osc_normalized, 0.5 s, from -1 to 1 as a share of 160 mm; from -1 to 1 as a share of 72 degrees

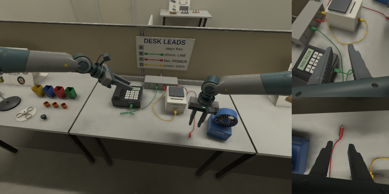R 552 -216 103, -9 2 -100, 19 98 0, 35. L 652 161 254, 33 -63 -71, -88 -47 0, 35. Base. Camera 133 9 722, 69 8 -72, 11 -99 0

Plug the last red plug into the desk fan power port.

[-0.108, 0.020, -0.333, 0.000, 0.000, 0.000, 0.60, 0.000, 0.000, 0.000, 0.000, 0.000, 0.000, 0.46, 0.000, 0.000, 0.000]
